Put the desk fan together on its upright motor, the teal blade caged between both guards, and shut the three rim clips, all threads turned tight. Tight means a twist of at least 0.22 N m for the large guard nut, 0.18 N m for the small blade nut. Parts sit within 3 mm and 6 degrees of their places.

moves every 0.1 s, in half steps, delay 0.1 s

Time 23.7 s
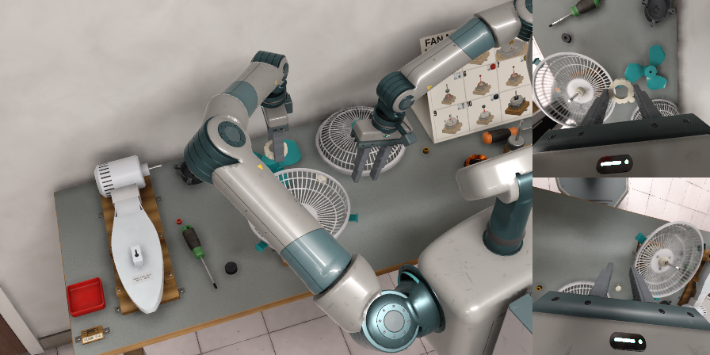C549 R540829531477597493407476473054e631740561 L486823548499600501480499598057e464734470

R621454549509500469500e566470485 L548498360
R617454547508500471500e563472482 L546496363
R600462539507500474500 L541496381
R577470529505500479500 L532498408
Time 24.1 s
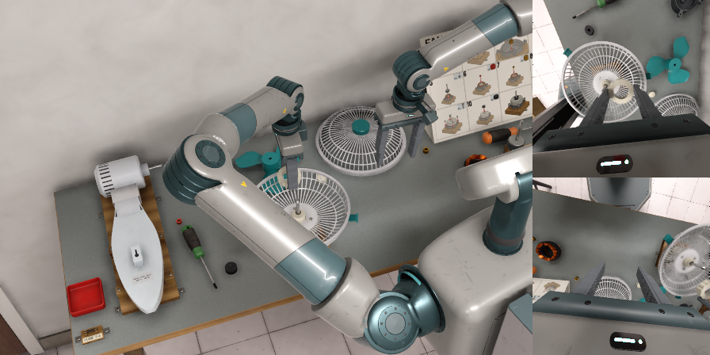C549 R559822539493600498404492472075e643734559 L494823525500600501480499598057e456729455

R547482519 L521498443
hold
hold
hold
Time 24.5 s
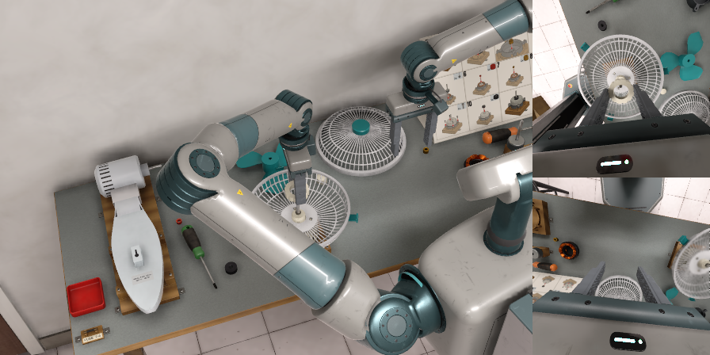C549 R567819542500600500404499472075e649732557 L497823516500600500480500598057e454727448

L501498497
hold
hold
L501514497
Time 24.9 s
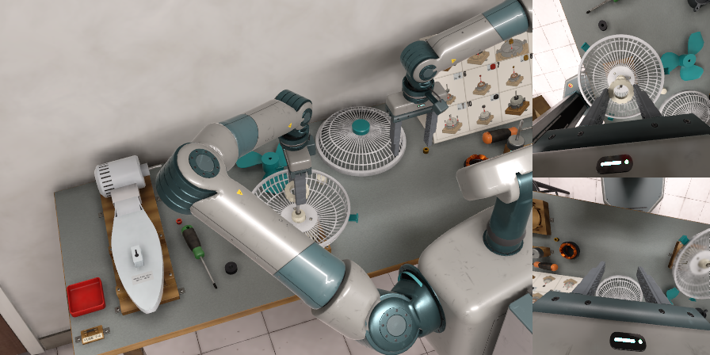C549 R567819542500600500404500472075e649732557 L497823516500600500480500598057e454727448

L501532497503502501500
L501556497
L501572497
L501580497
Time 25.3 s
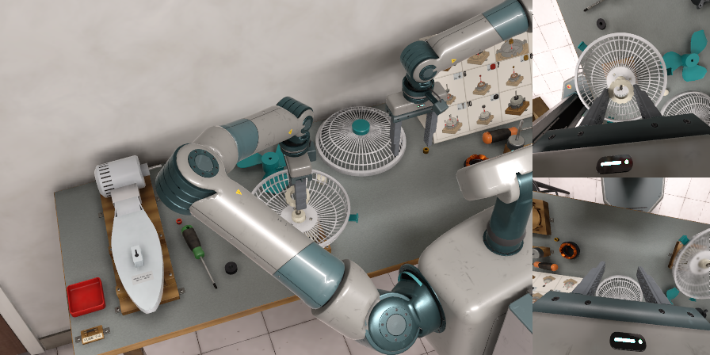C549 R567819542500600500404500472075e649732557 L497829516500600501481499598057e453729449

L501578497
L502564499
L501546497
L503530496
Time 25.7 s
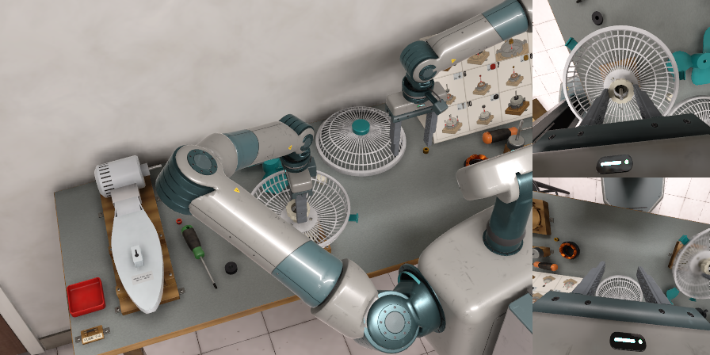C549 R567819542500600500404500472075e649732557 L497841516500600501481499598057e452735454

L501518497
hold
hold
L503502496
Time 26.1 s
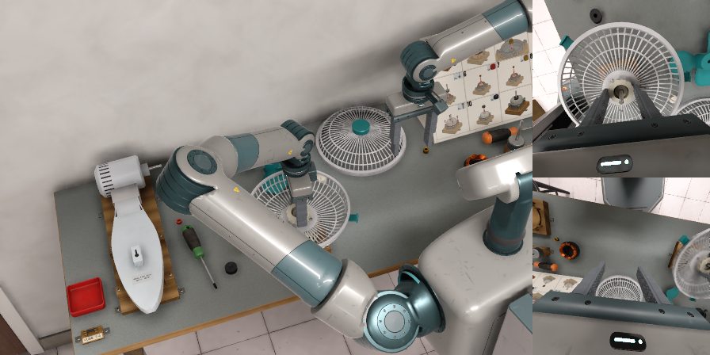C549 R567819542500600500404500472075e649732557 L497844516500600501481499598057e451737455

hold
hold
L503504496500546500500e480536501
L503504496498592501500
L503504496498628501500
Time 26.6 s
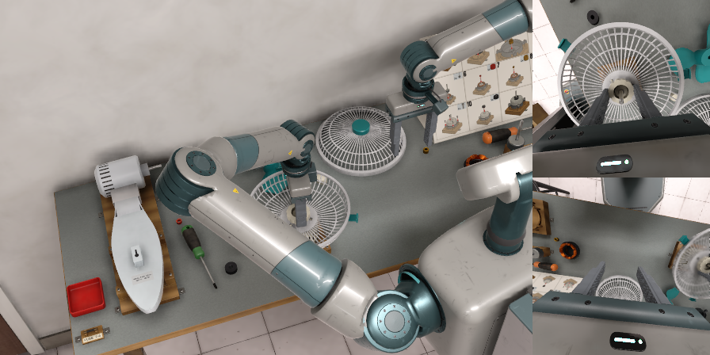C549 R567819542500600500404500472075e649732557 L497844516499600501493499600057e451737455

L503504496498640501500
L501504497498644501500
L501504497498646501500e482538500
L501504497498646501500
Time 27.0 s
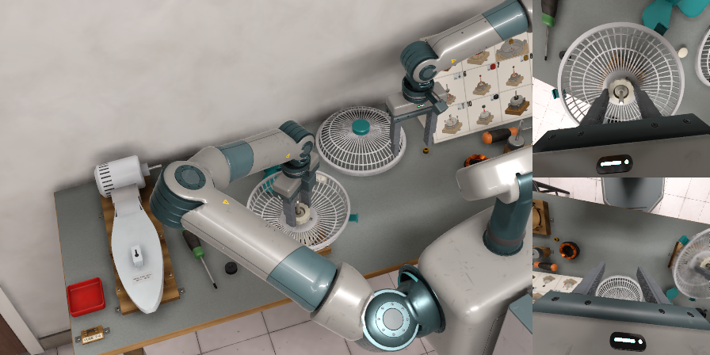C549 R567819542500600500404500472075e649732557 L497844516500600502565499576057e446745454

L501504497498646501500e488532504
L501504497498646501500
L501504497499646503500e496526509
L502504499499648503500
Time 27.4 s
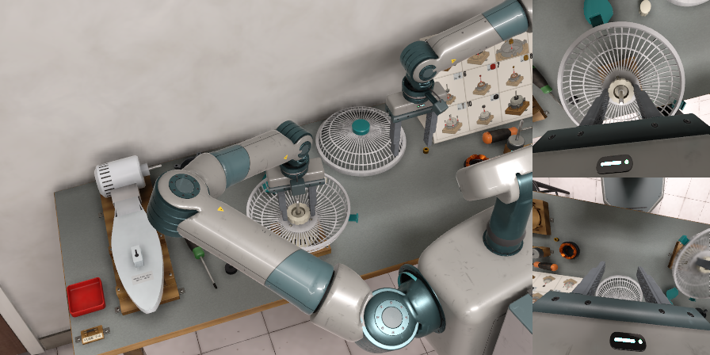C549 R567819542500600500404500472075e649732557 L497845515501600501600499503057e444750454

L502504499499648503500
L502502499499646503500e495526507
L502502499499646503500
L502502499501646502500e496522506
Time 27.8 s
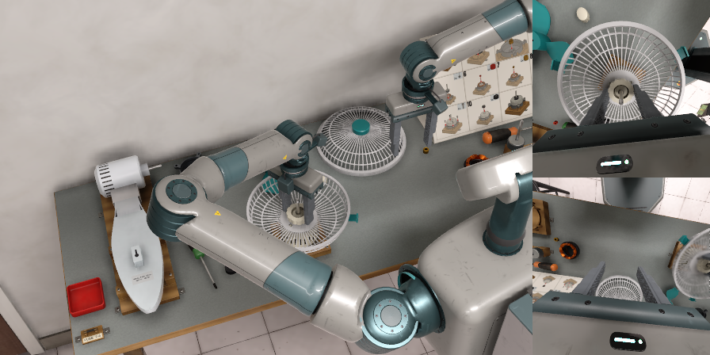C549 R567819542500600500404500472075e649732557 L497845515500600500570500428057e442754454

L502502499501646502500
L502502499500646500500
L504502498500646500500e496522506
L504502498500646500500
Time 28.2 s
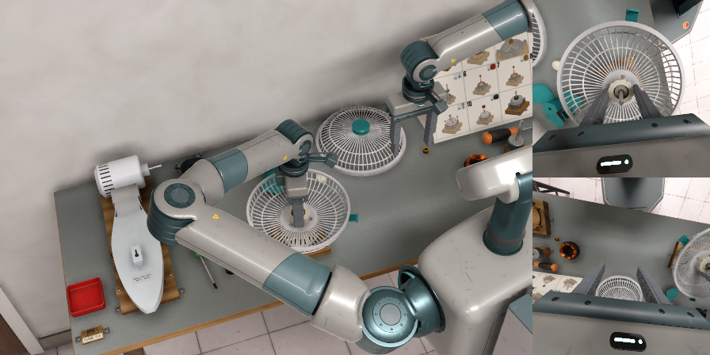C549 R567819542500600500404500472075e649732557 L496845516500600500495500400057e441757454

L504502498500648500500
L504502498500648500500e498520505
L504502498501648502500
L504502498501646502500
